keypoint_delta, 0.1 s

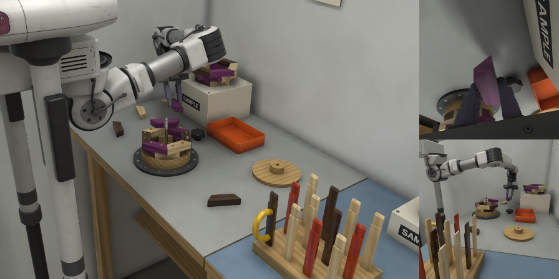R -89 634 1444, 17 91 -37, 92 -1 40, 25. Base. Camera 1587, 2 47 88, 100 -5 0

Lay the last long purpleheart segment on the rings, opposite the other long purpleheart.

R509474478505500508460501481
